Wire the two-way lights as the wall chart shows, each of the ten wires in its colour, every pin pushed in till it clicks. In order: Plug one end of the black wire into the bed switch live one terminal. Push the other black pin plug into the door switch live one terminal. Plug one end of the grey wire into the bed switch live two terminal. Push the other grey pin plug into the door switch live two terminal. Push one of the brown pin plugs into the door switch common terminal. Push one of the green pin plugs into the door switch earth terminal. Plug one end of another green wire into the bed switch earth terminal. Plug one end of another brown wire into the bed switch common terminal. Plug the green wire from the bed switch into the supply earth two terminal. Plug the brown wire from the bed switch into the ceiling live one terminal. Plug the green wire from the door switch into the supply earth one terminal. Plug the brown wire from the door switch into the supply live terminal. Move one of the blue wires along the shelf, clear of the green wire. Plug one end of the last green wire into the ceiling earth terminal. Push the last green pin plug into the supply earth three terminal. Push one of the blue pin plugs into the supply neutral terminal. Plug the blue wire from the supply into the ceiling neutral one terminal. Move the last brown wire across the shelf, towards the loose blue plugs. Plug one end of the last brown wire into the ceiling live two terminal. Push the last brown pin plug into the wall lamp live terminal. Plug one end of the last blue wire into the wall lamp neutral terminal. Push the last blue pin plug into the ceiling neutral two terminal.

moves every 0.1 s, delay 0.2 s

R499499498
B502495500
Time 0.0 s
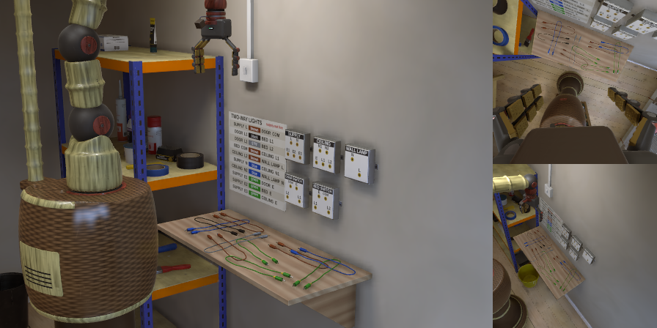C514 R476557797499600500583501444132e399472727

R500498499 B507485500
B512476500
B512475500
B507483500
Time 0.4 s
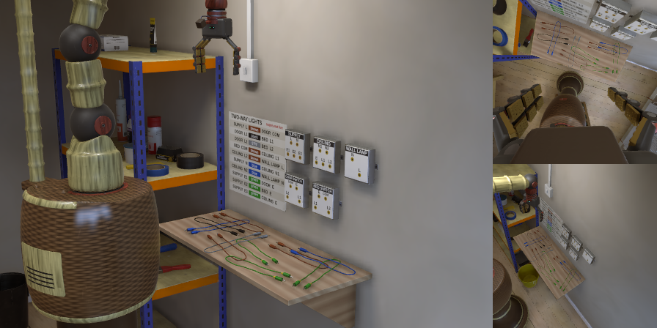C514 R479556797500600500583500444132e402472727

hold
hold
hold
hold
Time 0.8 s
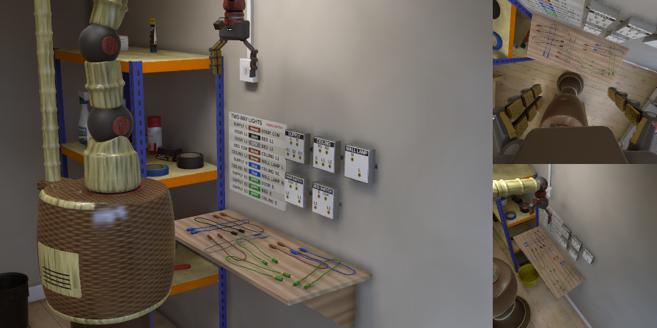C514 R489557795498600500583501444132e410472725

hold
hold
hold
hold
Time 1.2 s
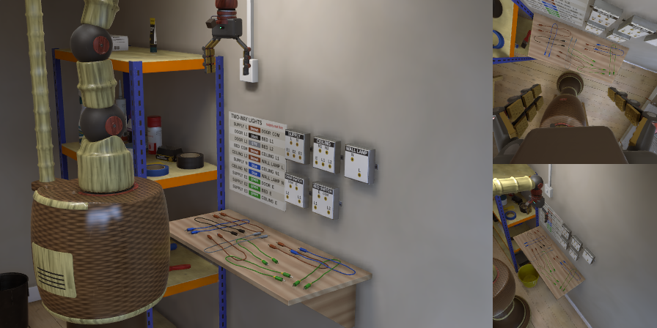C514 R486556796499600500583500444132e410472726

hold
hold
R498499499
R500503500e504504504
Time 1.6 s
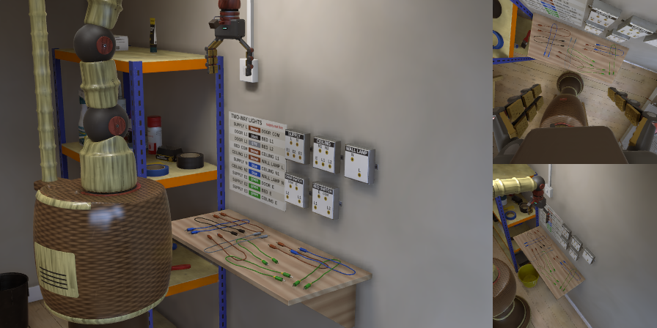C514 R487556795499600500583501444132e410472725

R501507500e504509504
R501512499e503514503
R500515498e502518502
R499519497e502521502
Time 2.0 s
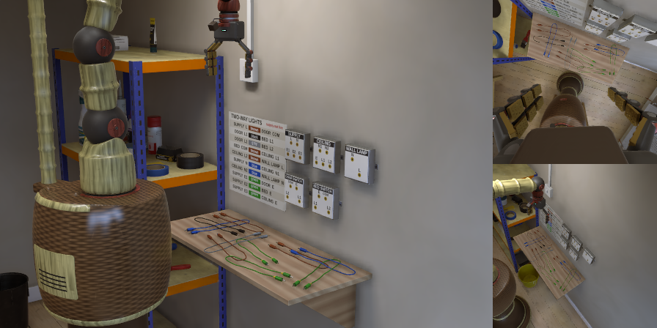C514 R487559796499600499583501444132e410474726

R499523498e503522503
R499526499e504522503
R500523499e503522503
R500520499e503522502
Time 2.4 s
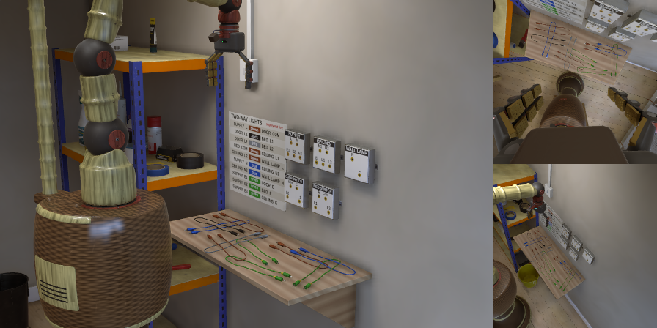C514 R487569795499600500583501444132e410482726

R499518498e502522502
R499519498e502522502
R499520498e503522503
R500520499e503522503
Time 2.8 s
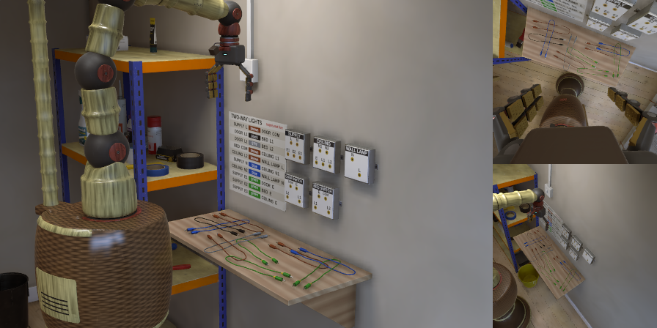C514 R487578796499600500583501444132e410491726

R500520499e503522503
R500521499e503522503
R499520499e502521502
R499518498e502521502
